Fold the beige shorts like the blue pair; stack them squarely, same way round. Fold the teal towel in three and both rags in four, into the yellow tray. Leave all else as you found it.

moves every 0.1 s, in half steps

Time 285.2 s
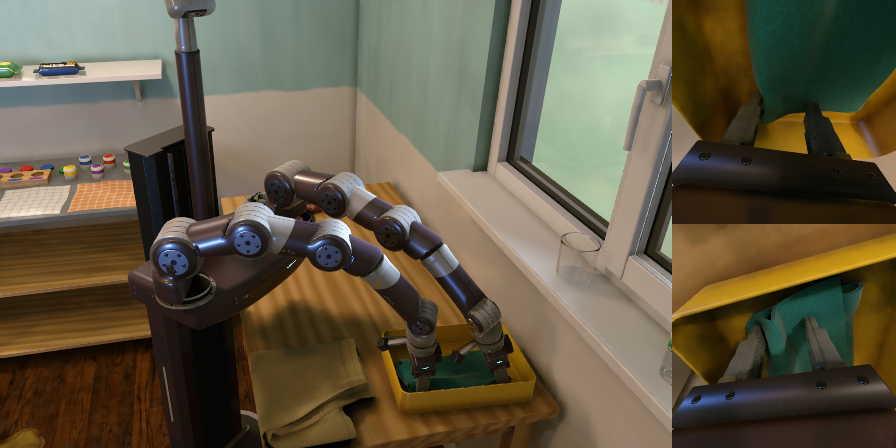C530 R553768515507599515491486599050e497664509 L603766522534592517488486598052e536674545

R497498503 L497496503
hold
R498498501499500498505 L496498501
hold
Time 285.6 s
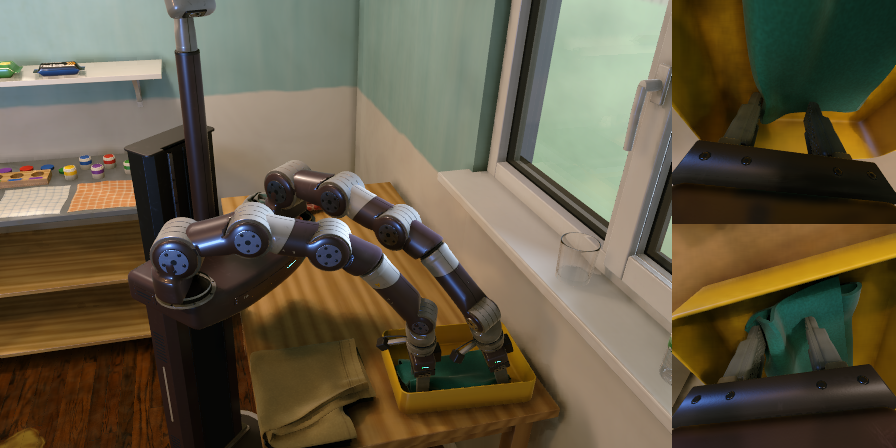C530 R553768516507599514491486599051e497664510 L603766522534592517488486598052e536673545

hold
hold
hold
R498500499498500501500
R498502499496500501500
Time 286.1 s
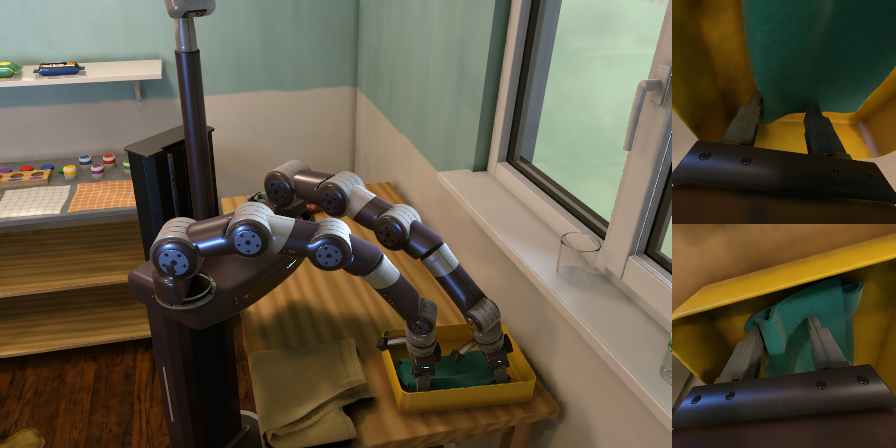C530 R553768515507599513491487599055e497664510 L603766522534592517488486598052e536674545

R496502501494500502503
R496500501494500502503
R498500501494500500497
R498500499494500500500
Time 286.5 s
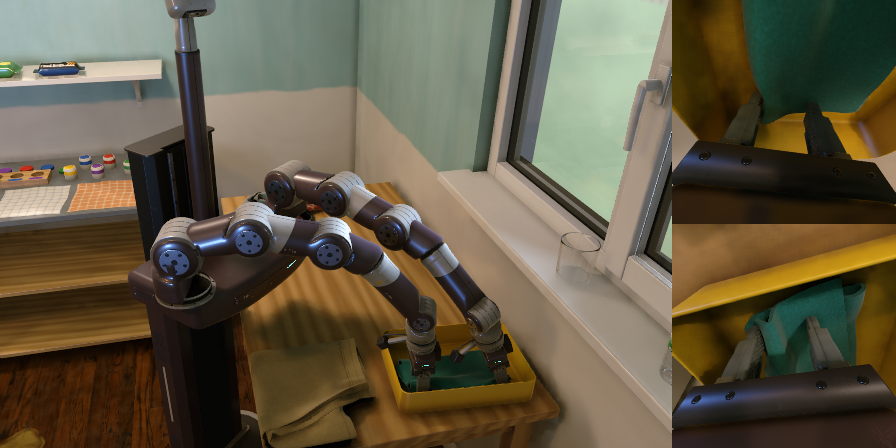C530 R553768516507599509491492599053e497664512 L603766522534592517488486598052e536674545

R496500499494498502503
R496500501496500501508
R497500503
R497498505500500500505
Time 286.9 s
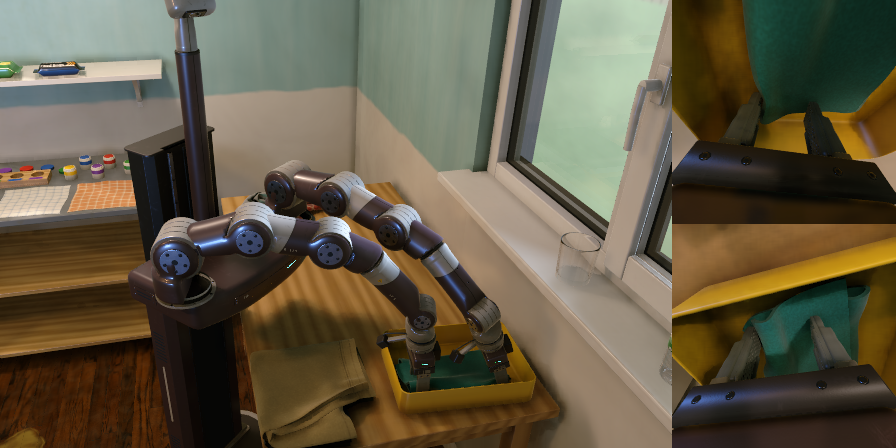C530 R553769516506600507491494599066e497665513 L603766522534592517488486598052e536674545

R498498507
R498498507498500499505
R498498507
R497498505500500500506
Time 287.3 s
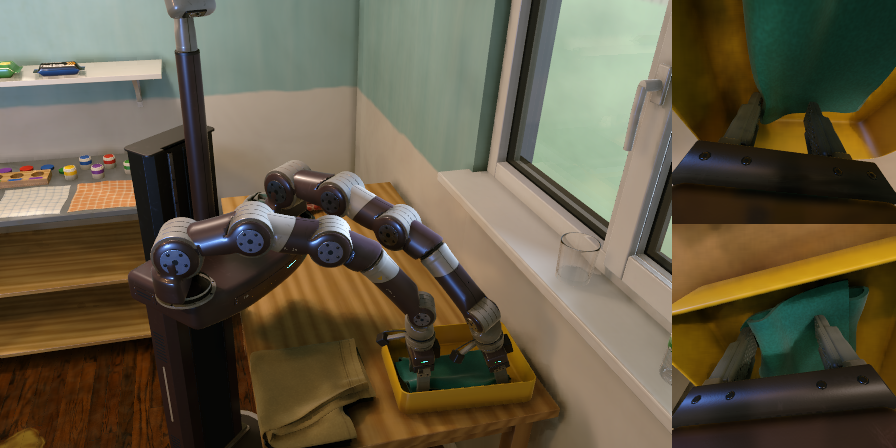C530 R553769517506600505491495599076e497664514 L603766522534592517488486598052e536674545

R495498505
R495498505500500500505
R497498505
R497498505498500501505
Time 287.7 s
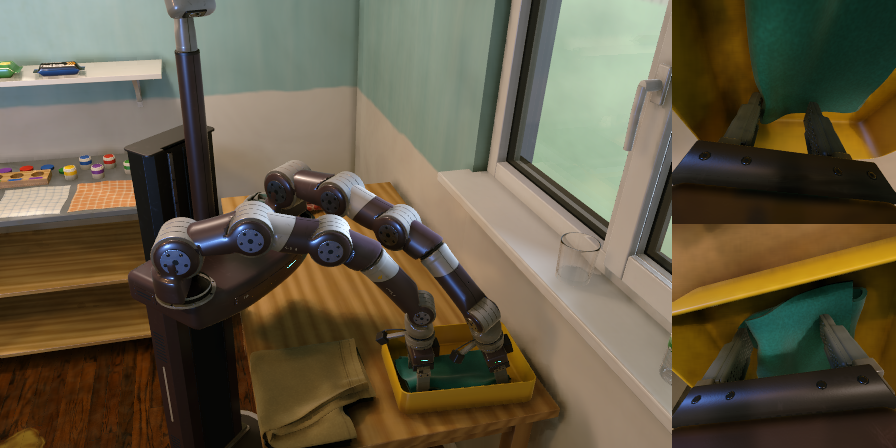C530 R553769519506600505491495599086e497664515 L603766522534592517488486598052e536674545

R498498507
R498498507
R497498503
hold
hold
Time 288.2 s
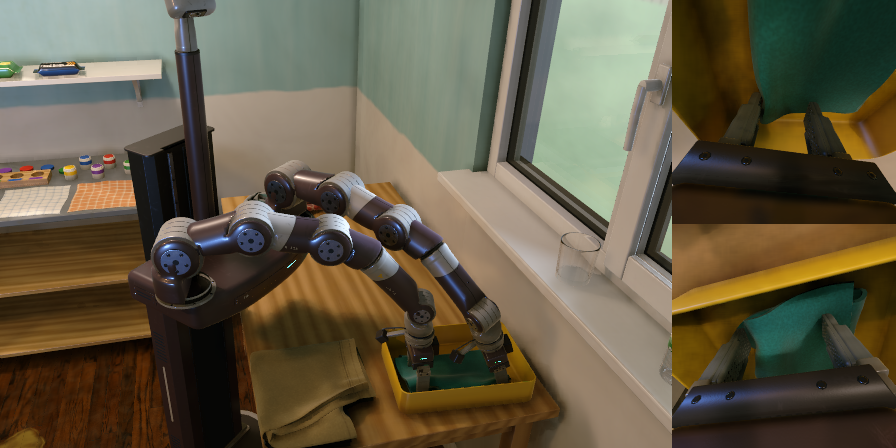C530 R553769520506600505491496599086e497664516 L603766522534592517488486598052e536674545

R498490499499500498504 L496490499499500498505
R497482497 L495480495
R497474497 L492470494
R497466497 L490466494
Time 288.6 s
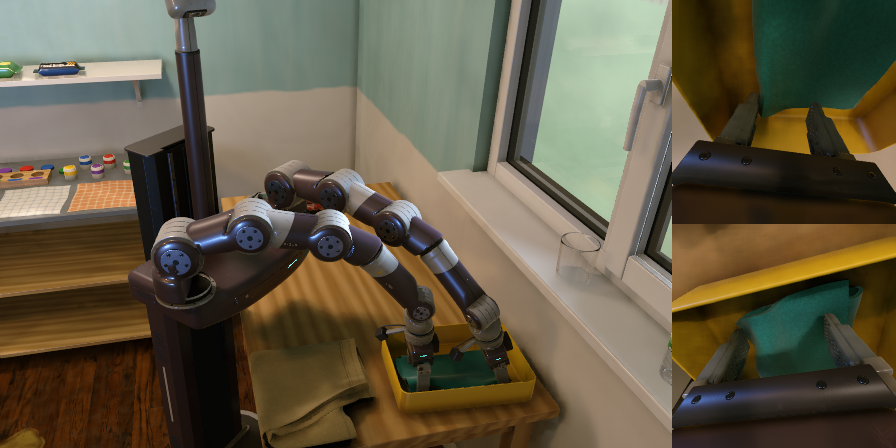C530 R553766519506600504491496599090e496661515 L603764521535592517488487598057e536670545

R493460498 L486460496497500503500
R491456498500502500496 L483458499493502506500
R487454499498502501500 L484456501490504507504
R481456499496502501496 L482458503489504505500
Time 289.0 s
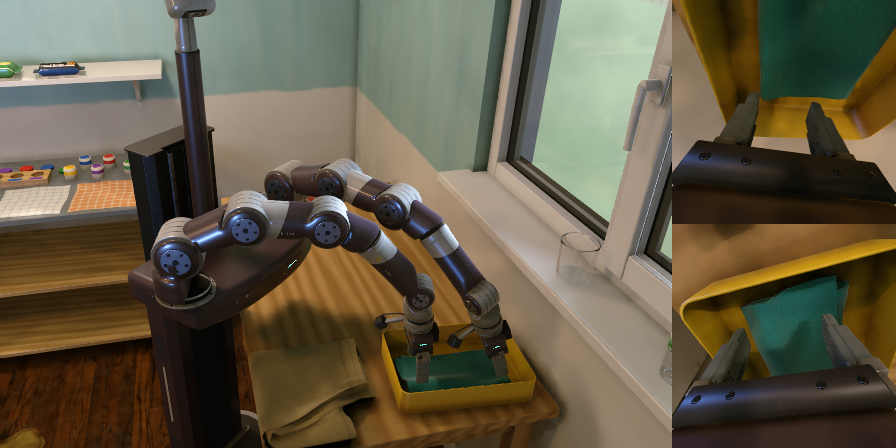C530 R552757519507600504492497600086e495652515 L600754520532594512490491599057e535659546

R477456500 L479458506489504505500
R473456501498504499500 L478458510490504507500
R468458503498504499500 L477460515490504507500
R464458504498502501496 L476464517490504507500
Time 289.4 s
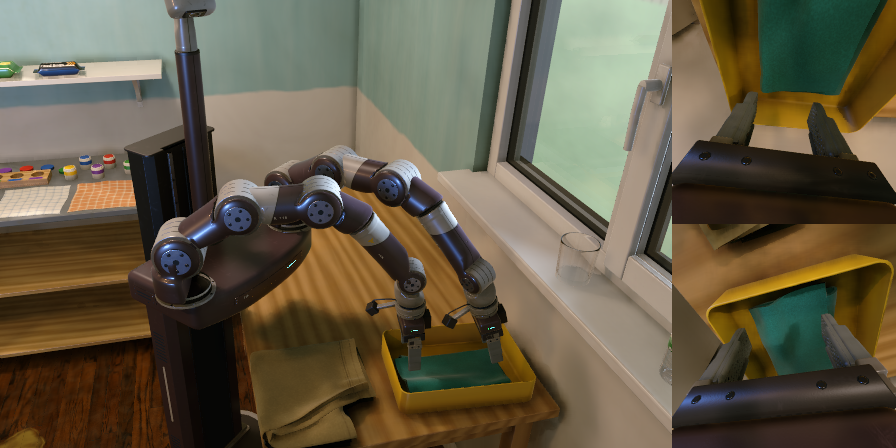C530 R547749519508600502494499600085e491641516 L596747522529596504493498600061e534646550

R464464504498502501500 L478470519490504507500
R466470504498502501500 L480474518491504507503
R472478504498502501500 L483480515493502504500
R480484504 L487486512495502504496
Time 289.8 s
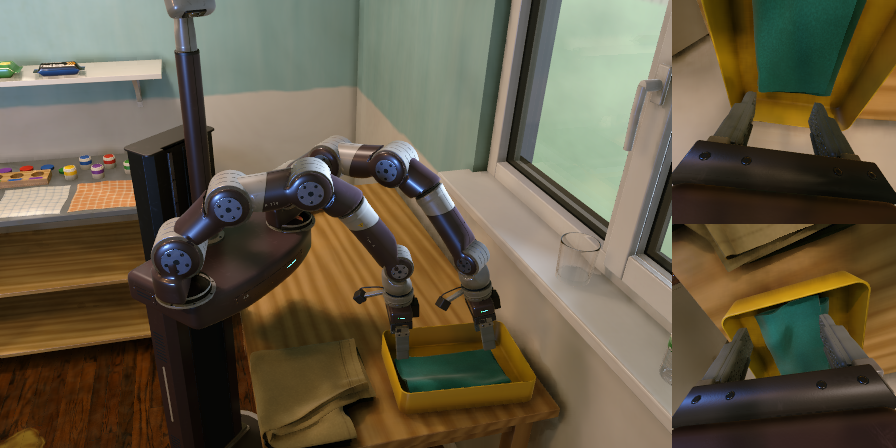C530 R540741520508600500495500600081e486633517 L592741526525597496496506600064e533637555

R488490501 L491492507
hold
hold
hold
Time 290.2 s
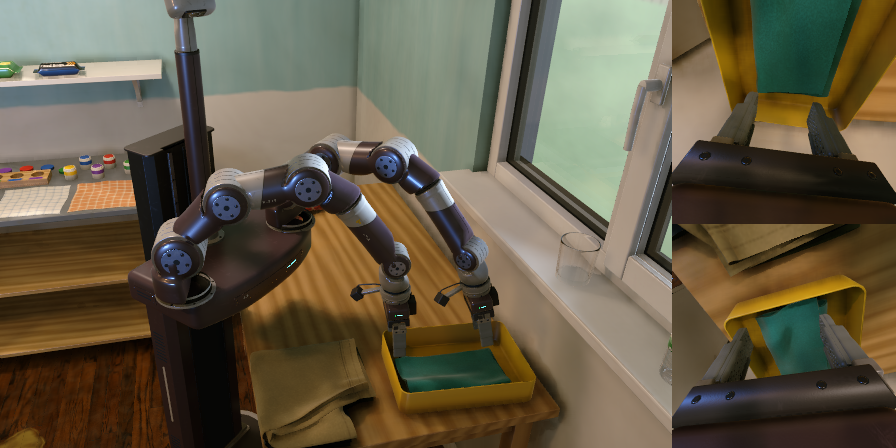C530 R539740521508600500495500600081e485631518 L591740527524597495496506600060e533636556

hold
hold
R495498495500500500503 L491496505502504499503
R492496488501500502494 L482494511502508501497
R488494479501498502500 L474494520502514506500
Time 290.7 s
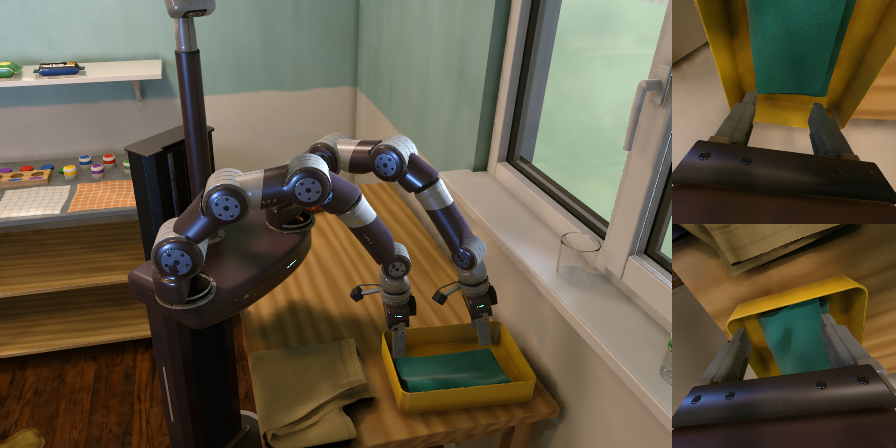C530 R538740519507600500496500600084e485631517 L589740528523597495499505600057e532635556

R484492473499496502486 L468492528504520507500
R482492468499496504500 L458492537504526507500
R481490464499498504496 L455490540505528509496
R480490460499498504500 L453490540505528511500
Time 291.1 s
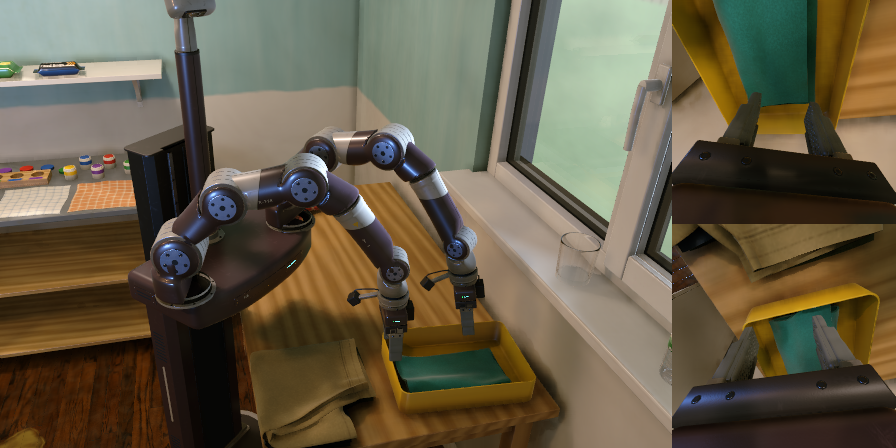C530 R535738513504600500493500600066e484629513 L582738536517598494517503598053e531629561

R480490460499496504496 L453490540505528509500
R482492466499496504500 L458490537505526509500
R484492471499498504500 L463492531505522509497
R487494477 L472492525504516505500
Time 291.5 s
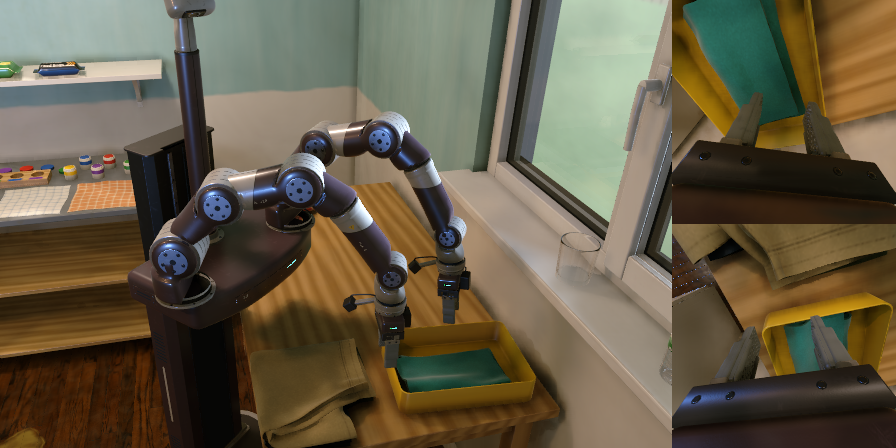C530 R531737505501600500491500600062e483627509 L573736544509599494536502593050e529624565

R491496484501498502500 L480494516503512503500
L488496508
R497498497500500500503
hold
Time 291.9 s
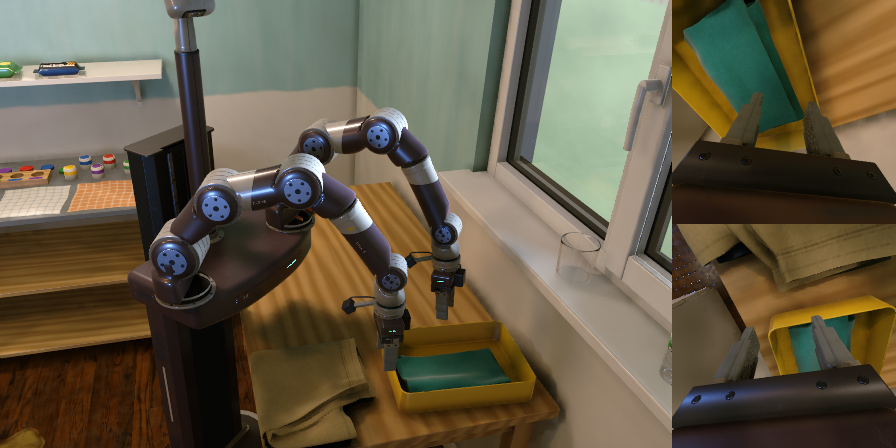C530 R530736503500600500490500599065e483627507 L571736546508600495541501591050e528623566

R498498501500500500495 L498498501
hold
hold
hold
B499501501
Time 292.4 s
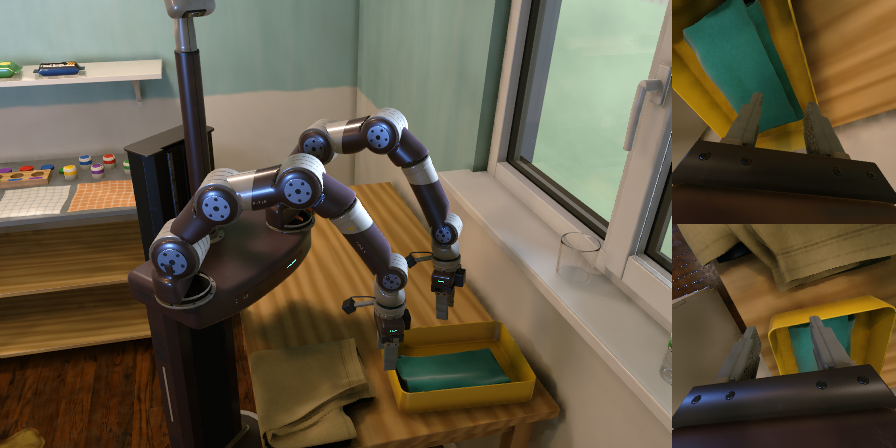C530 R531736503500600500490500599060e483627507 L571736546508600495541501591050e528623566

B496505505
B492511510
B487516516
B482522522
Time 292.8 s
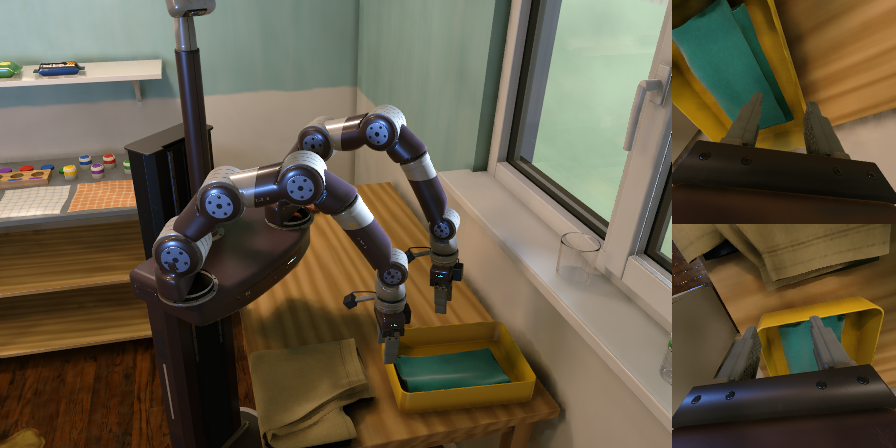C530 R531736508500600501488499599060e484627514 L571736552508600496539501592050e527623574

B477527527
B473531531
B470535536
B466539540
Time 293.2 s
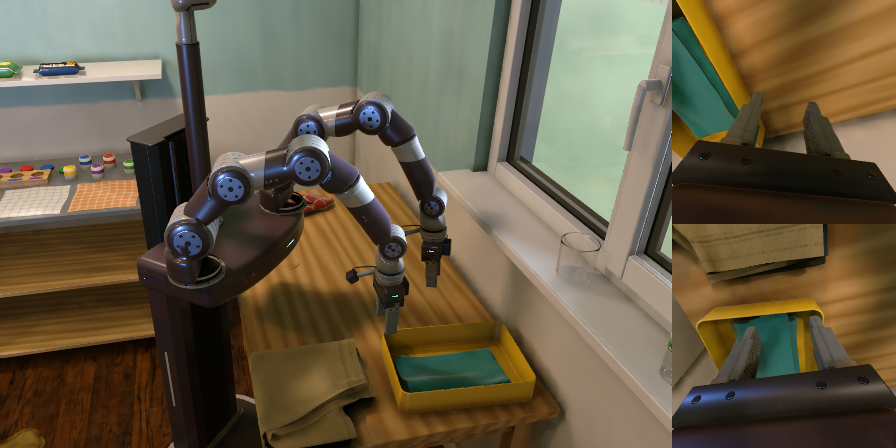C530 R534736538500600500478500597060e485627537 L568736586508600496529501596050e523623601

R498498501 B463543544
B460546547
B457549550
B455551553
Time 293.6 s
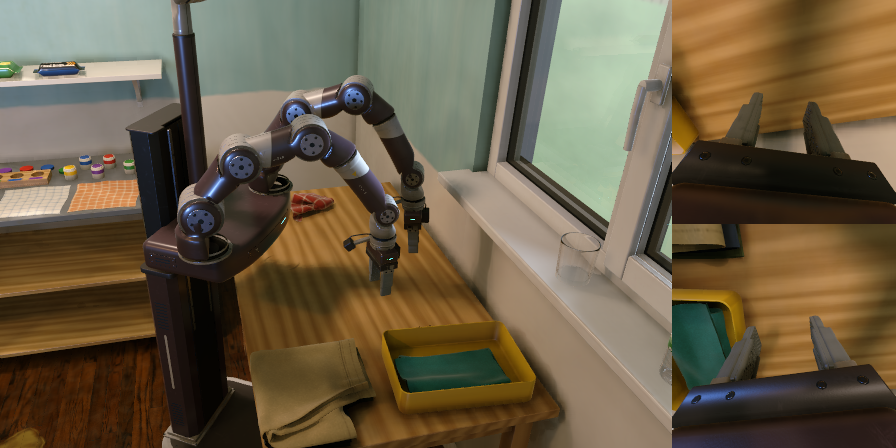C530 R533736573500600500466500594060e484627570 L561736624508600497517501598050e513623639

B454552554
B453553554
B452554556
B453553555
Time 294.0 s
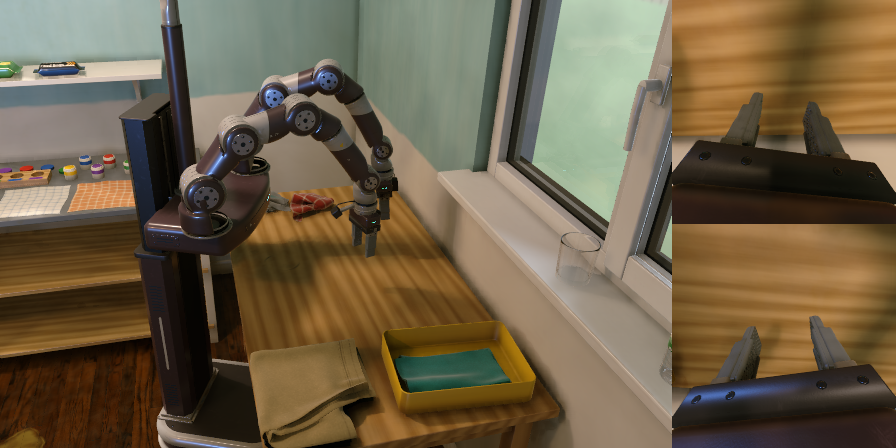C530 R523736625500600500449500586060e477627609 L541736681509600499499502600050e493623682

B453553555
B454552554
B455551552
B458548549
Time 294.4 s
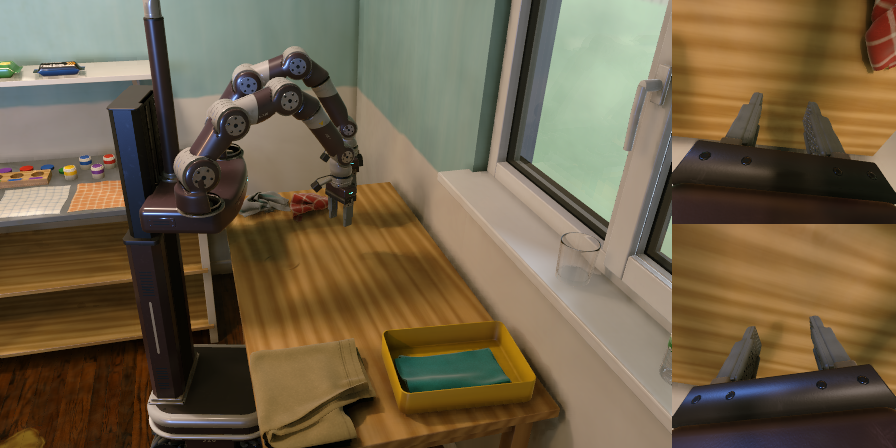C530 R506736669500600500436500577060e464627645 L515736727509600500482502598050e468623720

B460546547
B463542543
R499498496500500500500 B466538540
B471534535
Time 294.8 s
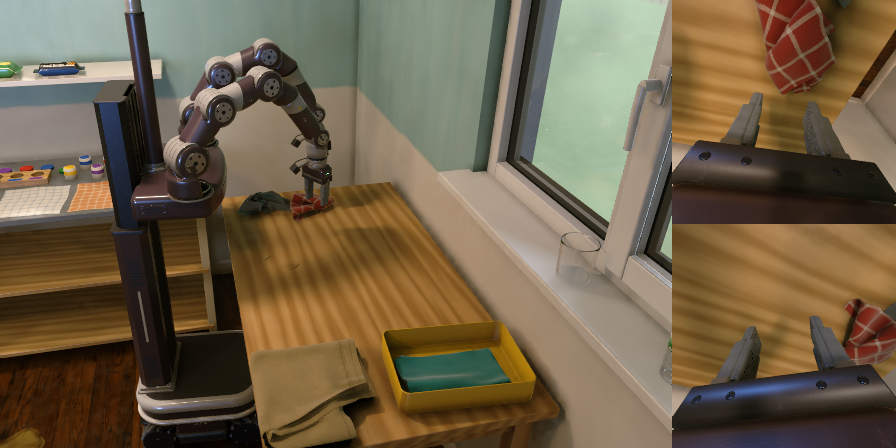C530 R487736702500600500426500567060e448627673 L488736761509600501469502595050e443623747

B475531531
B479525525
R501500498 B483520520
B488515515
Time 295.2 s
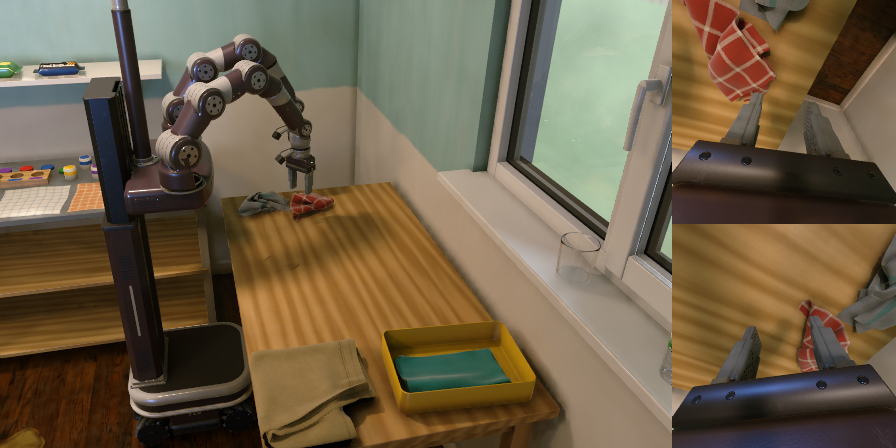C530 R474736721500600500421500561060e438627689 L470736780509600502462502592050e426623762

B493509509
hold
hold
hold
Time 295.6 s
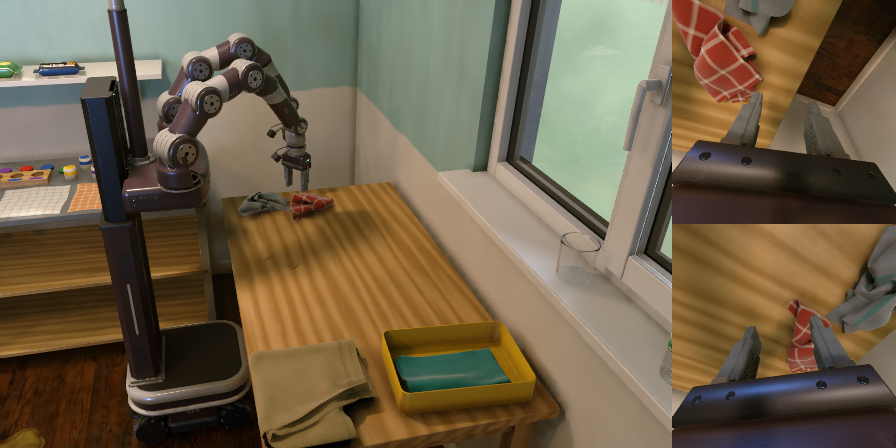C530 R471736724500600500420500560060e436627692 L467736783509600502460501592050e423623765

hold
hold
R498506501500496500503
R501516502500490500494
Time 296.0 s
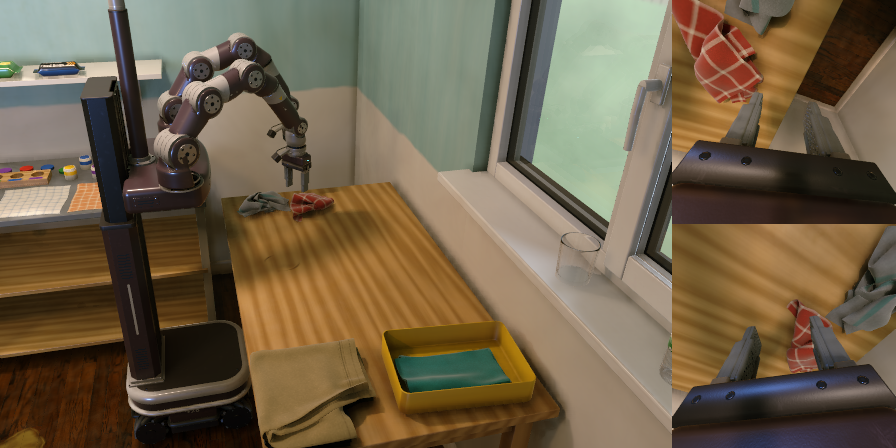C530 R471737724500600500419500559061e436628692 L466736783509600502460501592050e423623765

R501526504500482500500
R502532506502478499494
R502540508502474499500
R503546510501470498495
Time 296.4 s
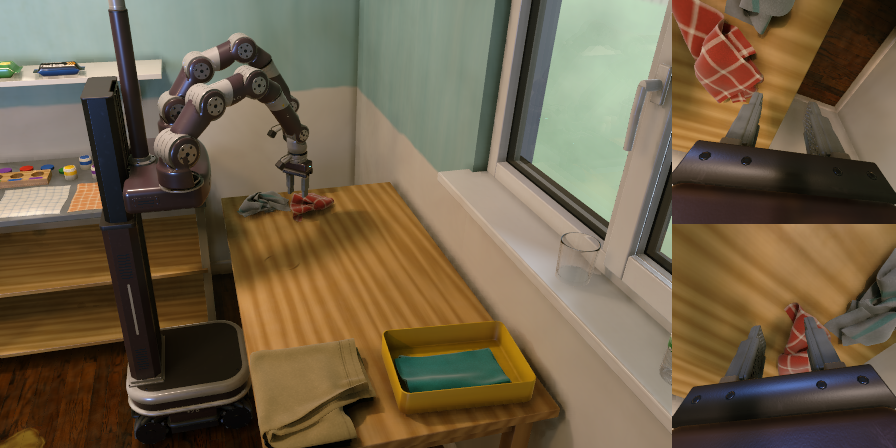C530 R472744726499600500411500546048e438633695 L467736783509600502460501592050e423623765

R501548510499468498500
R501548510499468498495
R503542510502472499500
R502536508502476499500
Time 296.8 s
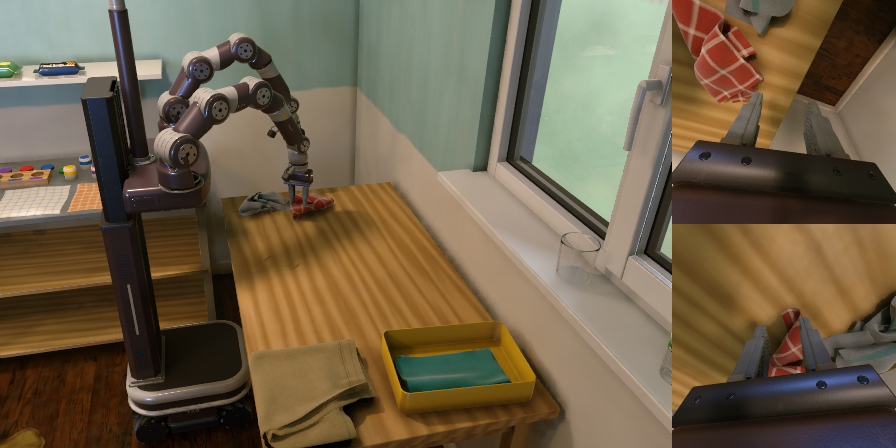C530 R473755728500600499403500523038e440643698 L467736783509600502460501592050e423623765

R499526504501482498500
R499518502501488498500
R500508500502494499500
R500502500500498500503
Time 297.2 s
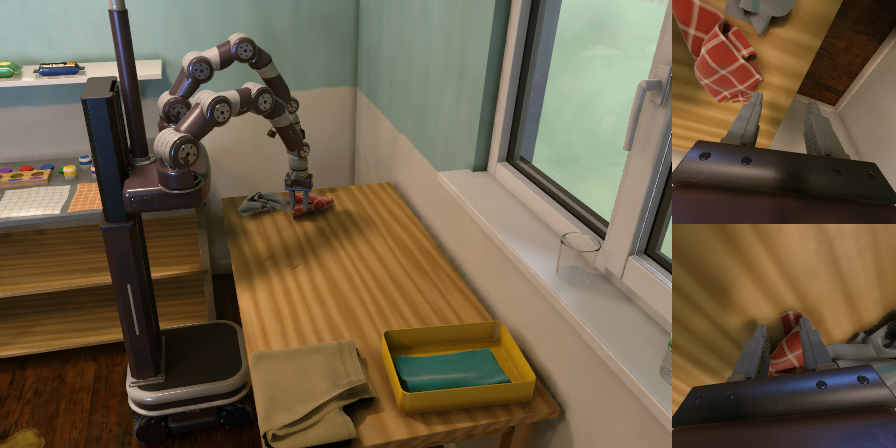C530 R473760729500600500401500513038e441647699 L467736783509600502460501592050e423623765

hold
R498498499500500500495
hold
hold
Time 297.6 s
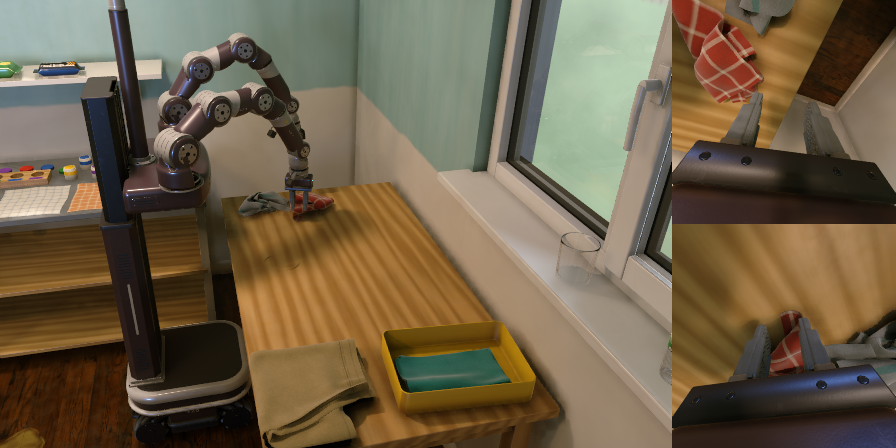C530 R473760730500600500401500513036e441647700 L467736783509600502460501592050e423623765

hold
R499496498500504500500 L500498500501500498500
R500492500500510500500 L501498502503502497500
R499488502502518499504 L502496506503502495500
R497486503502522499500 L502494508504502493503
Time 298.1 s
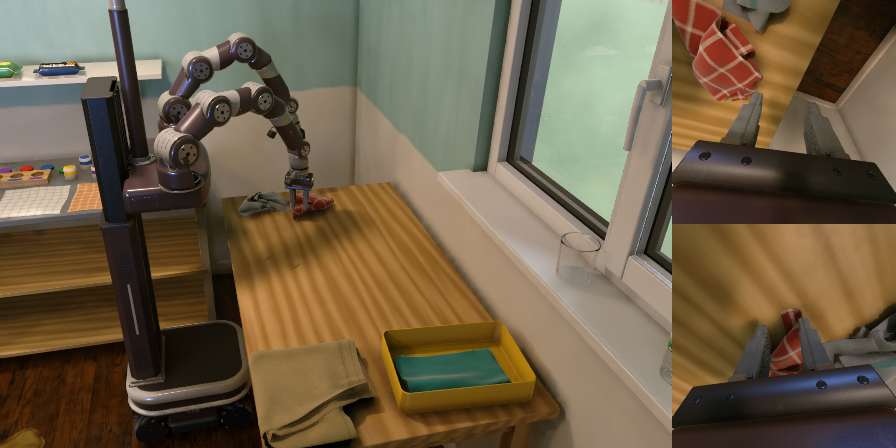C530 R473759730500600500402500521040e440646700 L467736784511599503461501592050e422623765

R497482505500526500500 L501494510506504492500
R498480507500530500500 L503496512507504490497
R498482509500532500500 L503496512507504490500
R498484509500532500500 L503496512507504490494
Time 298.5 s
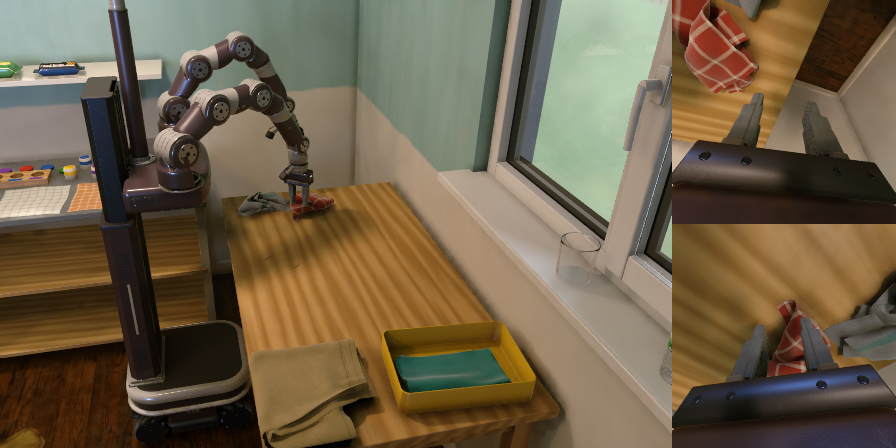C530 R473755732501600500408500539040e439644700 L468736786517598507464500593048e421622766

R498484509501534502500 L503496512507504490500
R496486509501532502500 L503496510507504490500
R497488511500532500500 L503496510507502490500
R497492511500532500500 L502496508507502490500
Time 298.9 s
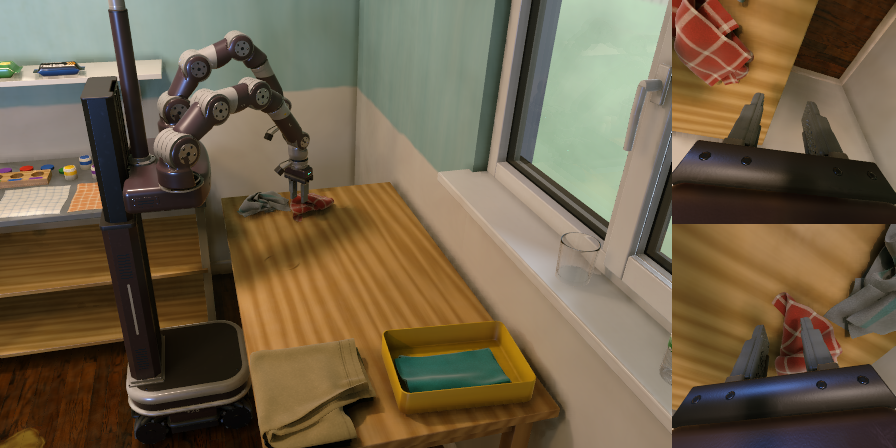C530 R472753734500600500420500560040e439643701 L469735789525596512466497594047e420621766

R497494511500532500500 L504496507507504490500
R497496511500532500504 L504496505507504490503
R496498514500532500500 L502496506507502490500
R497498518502532499500 L502498506507502490495
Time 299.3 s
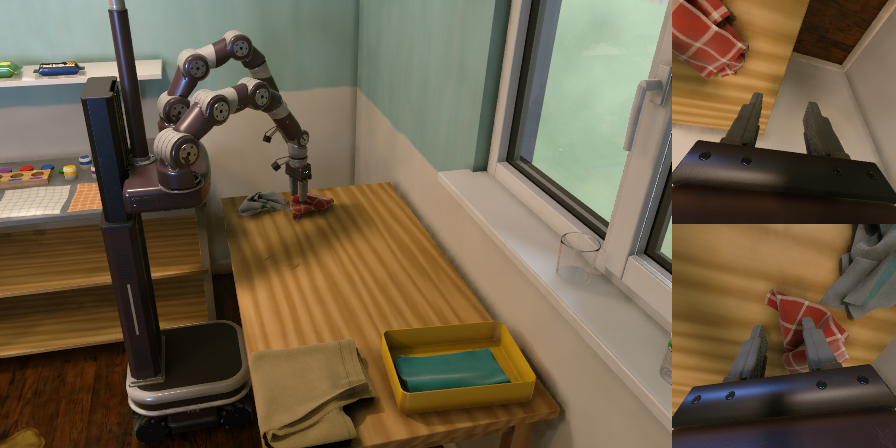C530 R472752738500600500440500580044e438644702 L470735791534593516468495595050e419621766

R495498520502532499500 L504496505507502490500
R495498518501530502500 L504496505508502491500
R495498520501530502500 L503498503508502491500
R496500522500532500500 L501500502506502490500
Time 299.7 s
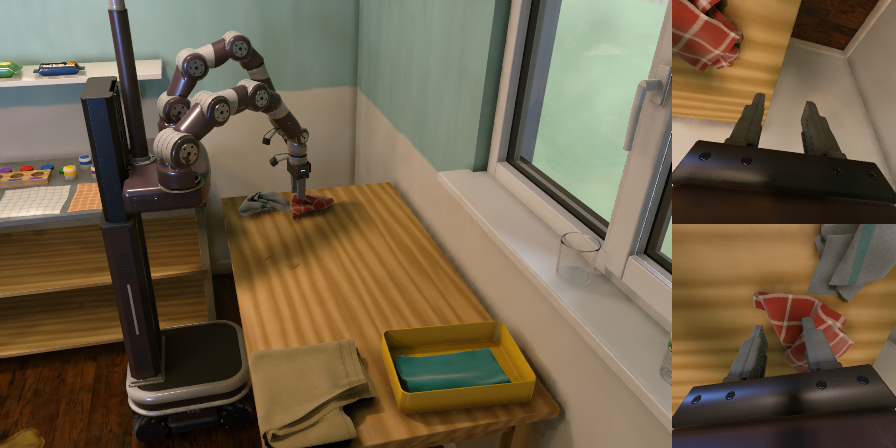C530 R471752742500600500461500592044e437646704 L471735793540589521469492595045e418622766

R494500523500532500500 L501498504506502490500
R494498523502532499500 L503496503507502490503
R495498520502532499500 L503498503507502490500
R497498518500532500505 L503498503507502490494
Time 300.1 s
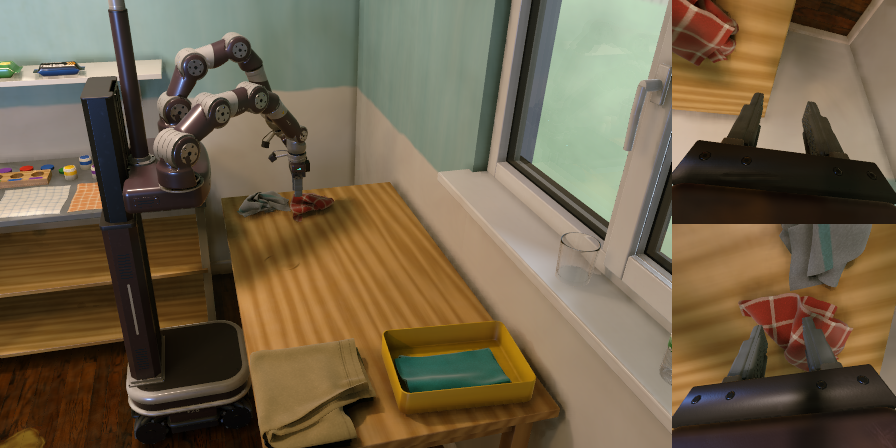C530 R470752747500600500485500599044e436648707 L472735794547585524470490595048e418623767

R497498518500532500500 L503498503507502490500
R494500514500530500497 L503498503507502490500
R495500512502526499500 L502498501507502490500
R498500507502522499500 L502498501507502490500
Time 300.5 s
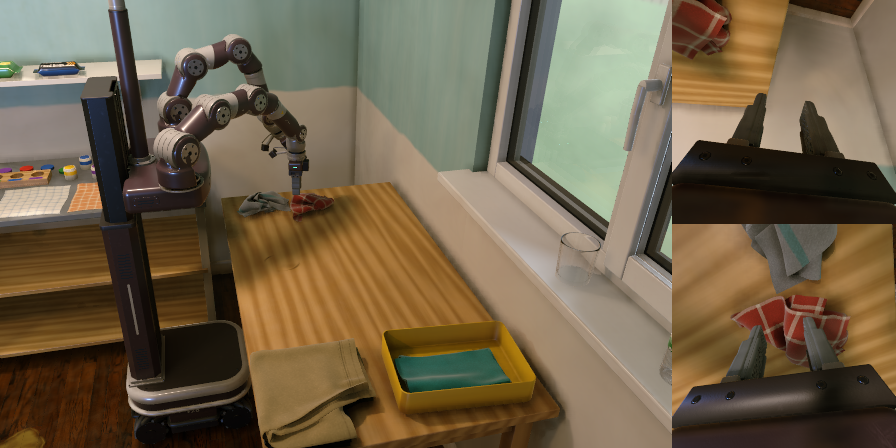C530 R470752751500600500508500600046e435651708 L473735795554579528471487595042e418625767

R499502504500520500500 L505498503510502485500
R497508505500516500500 L508498506514502477503
R497514503500514500500 L510498506516502475500
R497516503500512500500 L509498504516502477500
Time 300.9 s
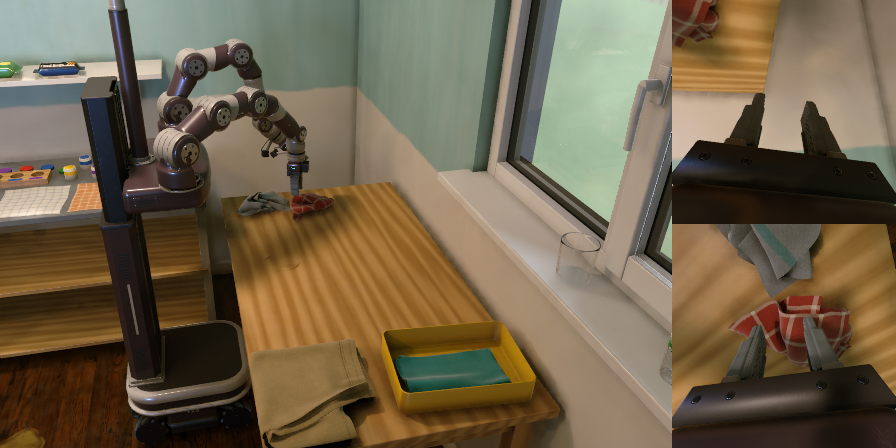C530 R469754753500600500521500598046e435653709 L475735797565568534470483594045e419629768

R499510502502510499500 L507498502513502482495
R498508499502508499500 L504496501508502485500
R497504497500504500500 L504496499506500490500
R498502499
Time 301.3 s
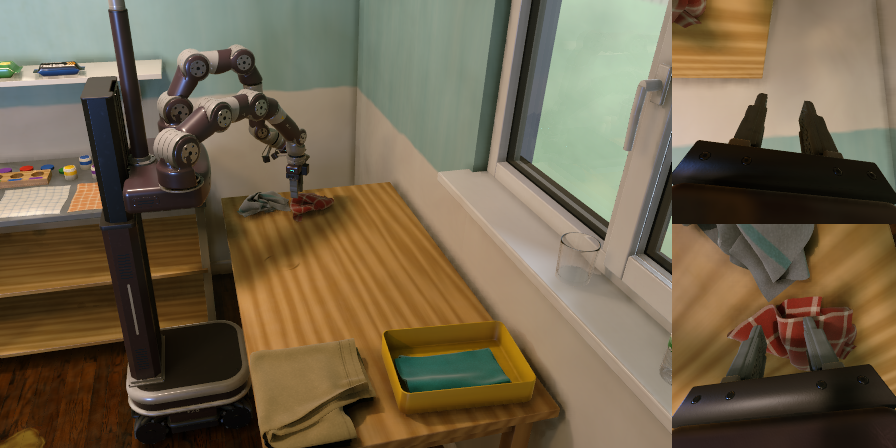C530 R469757753500600500527500596046e435655710 L476735797573558537469479593040e420634769

hold
R499498498 L498498499
hold
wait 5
R499502498
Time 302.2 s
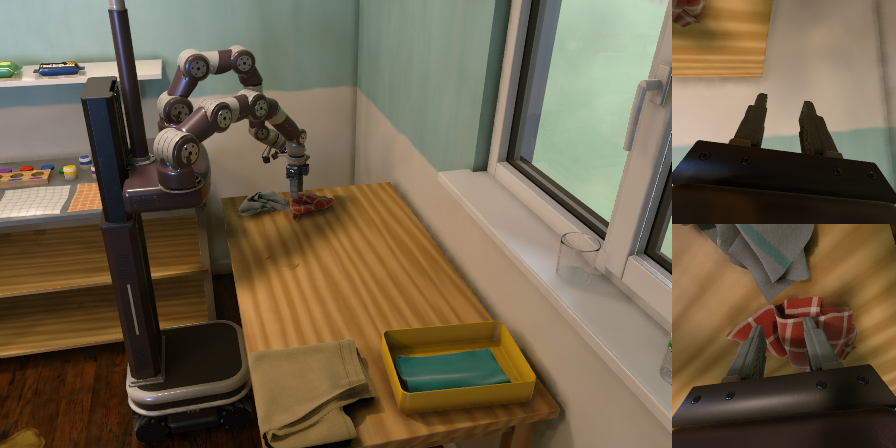C530 R469757753500600500527500596046e435655710 L476735797573557538469479593040e420634769

R499508496
R499510496
R497510497
R498510499
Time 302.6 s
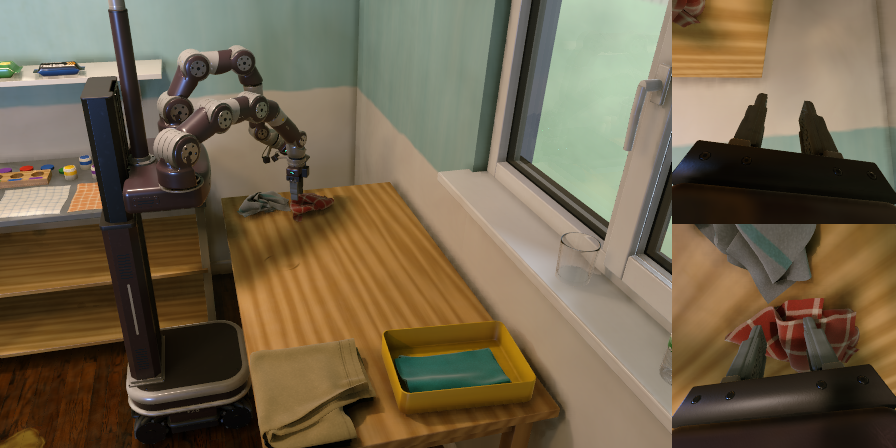C530 R469759753500600500527500596046e435657710 L476735797573557538469479593040e420634769

R499508498
R499506498
R499506498
R498506499
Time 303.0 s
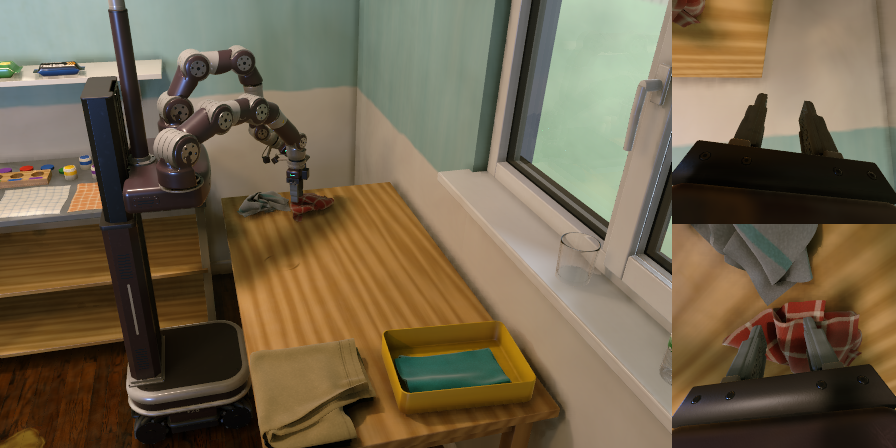C530 R469761753500600500527500596046e436659710 L476735797573557538469479593040e420634769

R497504497
R499504498
R499502498
R499502498
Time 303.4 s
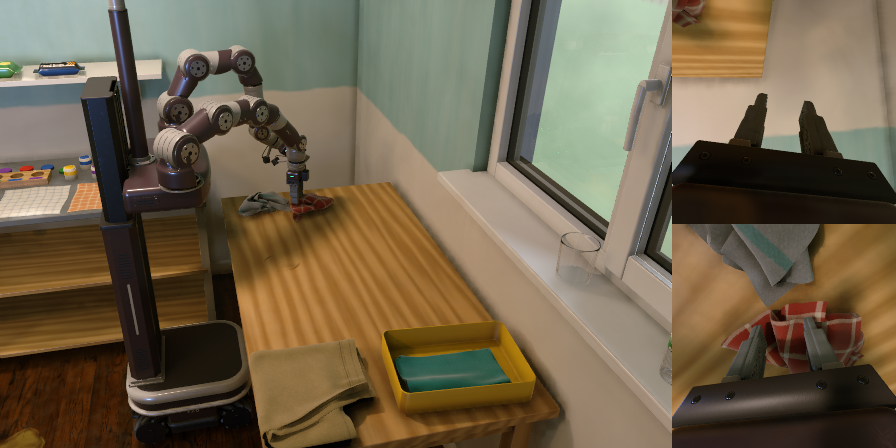C530 R469763753500600500527500596046e436660710 L476735797573557538469479593040e420634769

R499502498501500502482
R500500500
R499500502500500500460
R500500506500502500490
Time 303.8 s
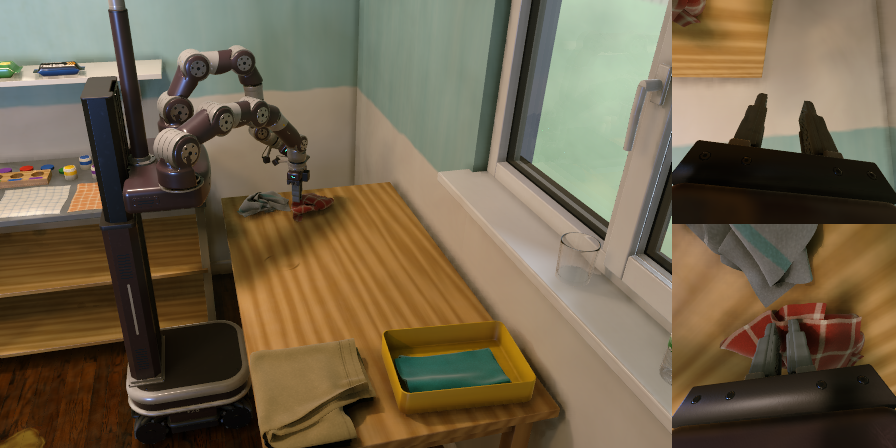C530 R470763753500600500527500596003e436662710 L476735797573557538469479593040e420634769

R500498506500500500495
R501498502
hold
hold
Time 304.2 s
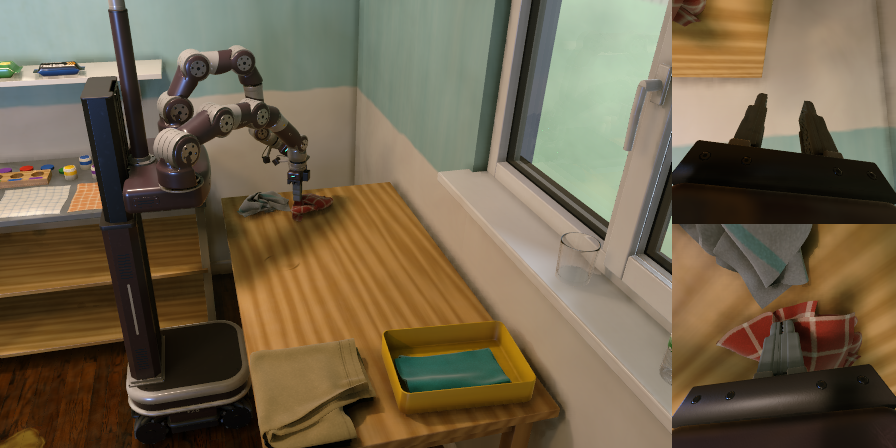C530 R470763754499600500527500596002e436663711 L476735797573557538469479593040e420634769

hold
hold
R498498499
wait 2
R499490498501502498500
R501480498503502497500
